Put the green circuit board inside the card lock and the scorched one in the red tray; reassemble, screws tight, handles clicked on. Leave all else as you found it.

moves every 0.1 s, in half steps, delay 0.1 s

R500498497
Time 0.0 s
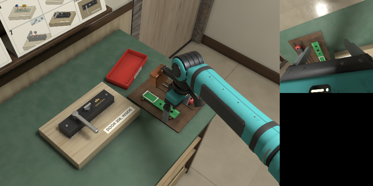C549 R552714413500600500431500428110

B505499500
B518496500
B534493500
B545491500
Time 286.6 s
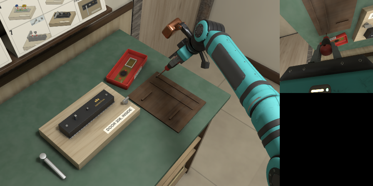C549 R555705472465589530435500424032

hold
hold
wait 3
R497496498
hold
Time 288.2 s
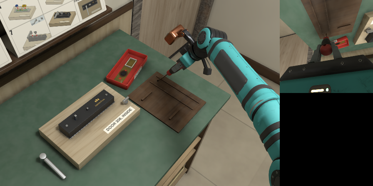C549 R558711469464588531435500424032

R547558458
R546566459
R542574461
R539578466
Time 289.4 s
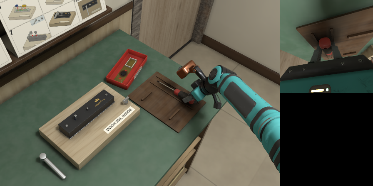C549 R574744456464588531435500424032

hold
R500502500498500499516
hold
hold
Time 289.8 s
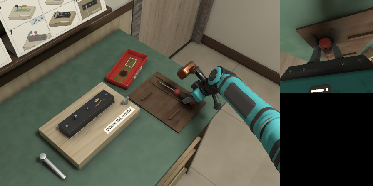C549 R574744456464588531435500424046

hold
R498500499
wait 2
R498484499
R496464499
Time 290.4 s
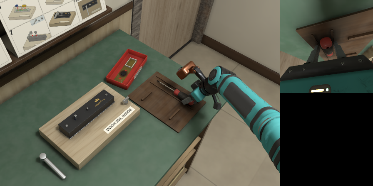C549 R574744456464588530435500424047

R482442494500500497500
R465430487496500495500
R435440481493500490500
R411456476488500486500
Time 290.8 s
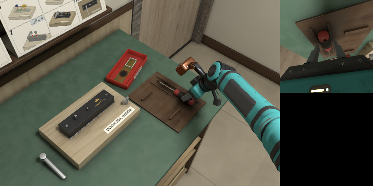C549 R571737456466589530435500424048

R392474472486498482500
R384480469484498481500
R382482469486500482500
R383482468486500482500
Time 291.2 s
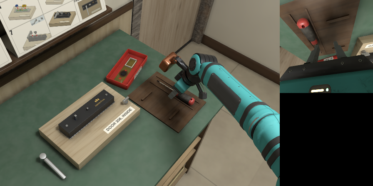C549 R555731452474594522435500424048

R383482468484500484500
R383482468483500483500
R383482468483500483500
R383482468484500481500
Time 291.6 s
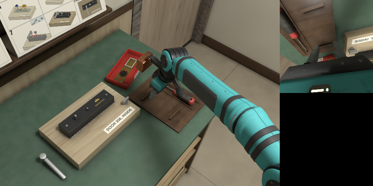C549 R534729447485598513435500424048

R384482469486500482500
R392484472487500483500
R413486474489500487500
R437488482491498491500
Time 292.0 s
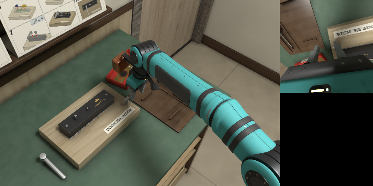C549 R515726442496600504435501424048

R465492487
R485496494497500498500
hold
hold
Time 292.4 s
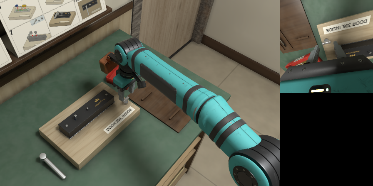C549 R506725440500600500435500424048

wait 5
R501498498
hold
hold
R501508498
R501520498500498500500
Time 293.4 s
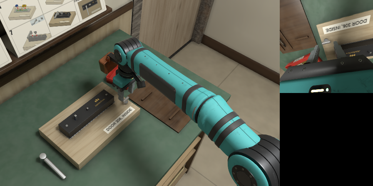C549 R506725440500600500435500424048

R501532498
R500538500
R501534498
R501526498
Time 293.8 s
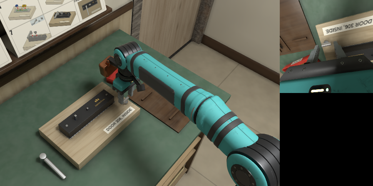C549 R506731441500600500436500423048

R501514498
hold
hold
hold
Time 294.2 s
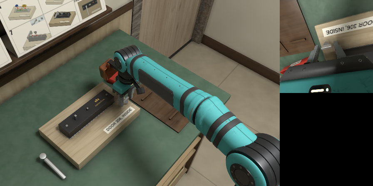C549 R506734441500600500436500423048

R501496498500500500460
R501496498500500500460
R501498498500500500462
hold
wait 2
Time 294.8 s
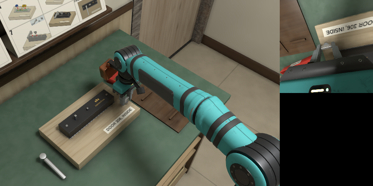C549 R506734441500600500436500423033

R498478496
R490458493
R467440481
R440436467
R413444453
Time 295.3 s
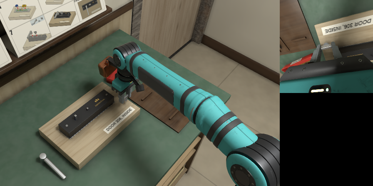C549 R504729440500600500436500423033

R395452444
R385460440
R385464440
R396474445
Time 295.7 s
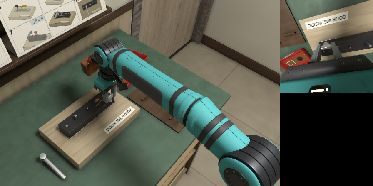C549 R488720432501600500436501423033

R413486453
R440508467
R465524480
R486524492
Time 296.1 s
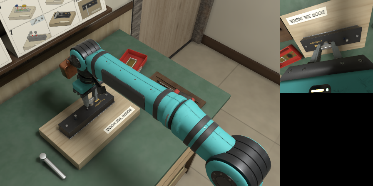C549 R472718424501600500436501423033

hold
hold
hold
hold
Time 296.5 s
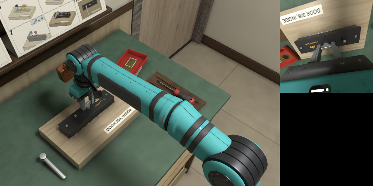C549 R470721423500600500436500423033

R501498498
R501500498
R501502498
R501506498
R501508498
R501510498
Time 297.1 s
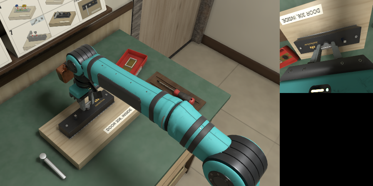C549 R470722423500600500436500423033

R501508498
hold
hold
hold
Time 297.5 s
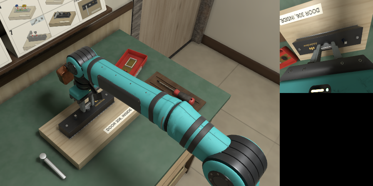C549 R470724423500600500436500423033

R501502498
R501506498
R501510498
R501512498
R501514498
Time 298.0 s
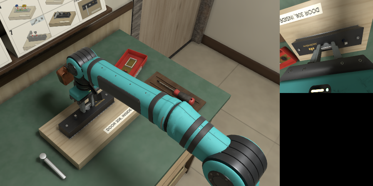C549 R470725423500600500436500423033

R501518498
hold
R501518498
hold
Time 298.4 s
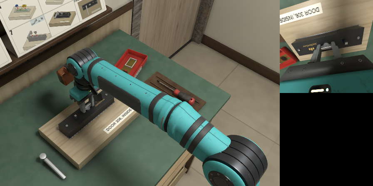C549 R470725423500600500436500423033

hold
R501510498
R501504498
R501498498
R501492498
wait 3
R501494498
R501496498
hold
hold
R501498498500500500517
hold
hold
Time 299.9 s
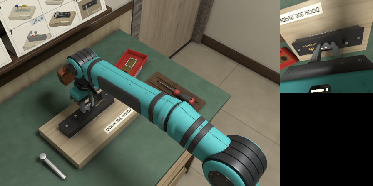C549 R470725423500600500436500423036

hold
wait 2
R501478498
R501458496
R494440488500500503500
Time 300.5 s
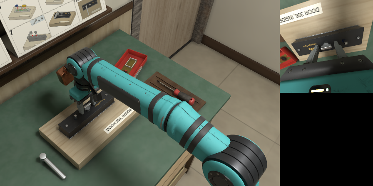C549 R470724423500600500436500423050

R481438474502500504494
R462462450504500505500
R444492428507498507500
R431518411509498509500
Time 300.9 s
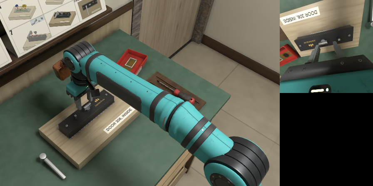C549 R467715419499600501436500423044

R425530402507498510500
R425536399507498510500
R423538398508498513500
R423538398508498513500
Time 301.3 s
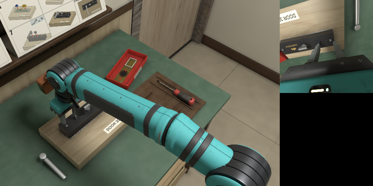C549 R454720404494600506437500423044

R422536400508498513500
R427536406507498510500
R435540416506498509500
R453542439504500508500
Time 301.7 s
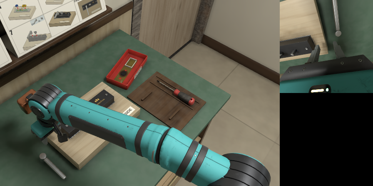C549 R440727387487599511438501422044

R474540464
R490528483
hold
hold
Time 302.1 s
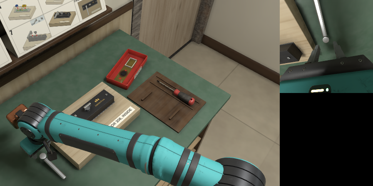C549 R433734379484598513438500422044

hold
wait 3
R505496503
hold
hold
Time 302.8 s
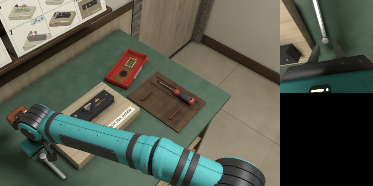C549 R433734378484598513438500422044

hold
hold
R503510500
R503526500
R503542500
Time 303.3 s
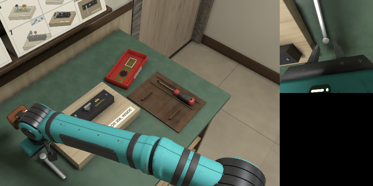C549 R434735379484598513438500422044

R503550500
R503544500
R503534500
R503516500
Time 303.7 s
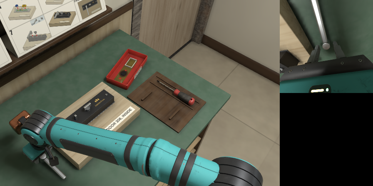C549 R434743379484598513438500422044

R503506500
hold
hold
R503498500502500501460
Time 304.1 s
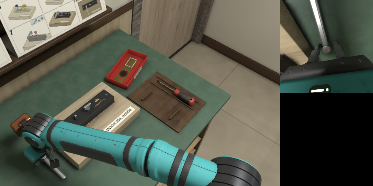C549 R434745379484598513438500422044

R503498500502500501460
R503496500500500500470
hold
hold
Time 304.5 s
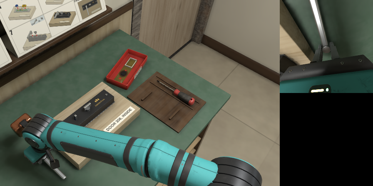C549 R434745378484598513438500422023

hold
R504478501
R508456506
R519426521497500498500
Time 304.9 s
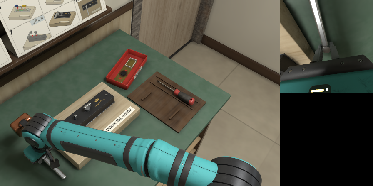C549 R434744379484598513438500422023

R534410542496500495500
R551406563494502491500
R563414577491502489500
R570422587489502487500
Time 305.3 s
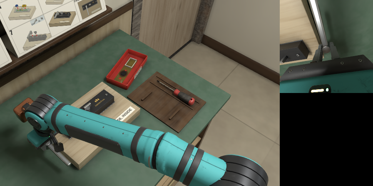C549 R440730386487599511437500422023

R574426590489502487500
R574428590490502486500
R571432586490502486500
R561454576492502487500
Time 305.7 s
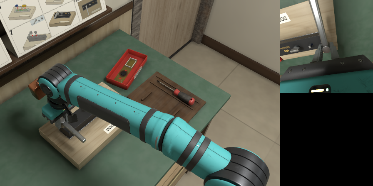C549 R452718401494600504436500423023

R550480561494502491500
R532512541495502494500
R518530520
R509528509
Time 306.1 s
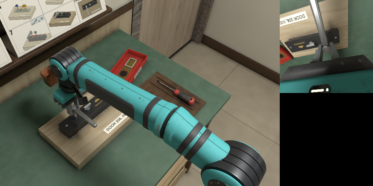C549 R460715411499600500436500424023

hold
hold
hold
hold
hold
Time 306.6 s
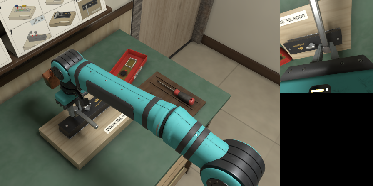C549 R460718412500600500435500424023

R501498498
R500498497
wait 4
R501498498500504500500
R501498498501508498500
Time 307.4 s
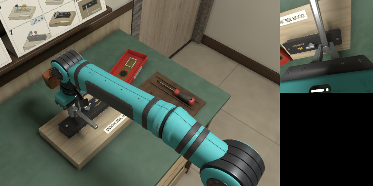C549 R460718411500600500435500424023

R501502498
R503504500
R503508500
R503510500
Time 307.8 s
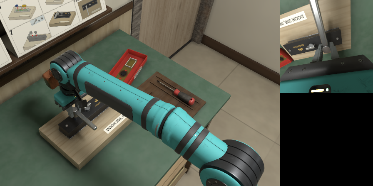C549 R460719411500600500433500426023

hold
hold
hold
hold
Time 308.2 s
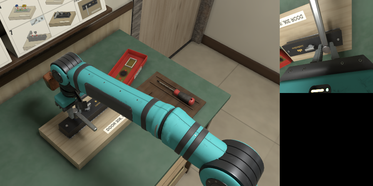C549 R460721411500600500433500426023

R503510500
R503522500
R501528498
R500522500
R501518498
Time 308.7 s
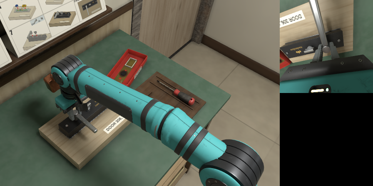C549 R460724411500600500433500426023

R501516498
R503518500
hold
hold
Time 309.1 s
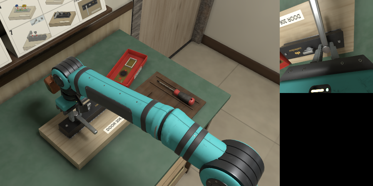C549 R460725411500600500433500426023

R500510500
R501502498
R501496498
R501490498
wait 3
R501492498
R500494500
hold
hold
R500496500499500502521
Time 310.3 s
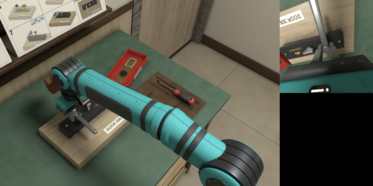C549 R460725411501600500433500426023

hold
hold
hold
hold
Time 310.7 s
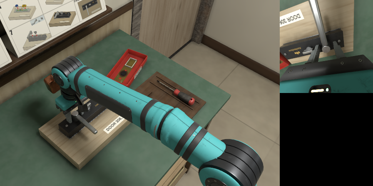C549 R460725411500600500433500426044

hold
R504484498
R504466498
R510438493
R517420487502500501540
R533410474502500501540
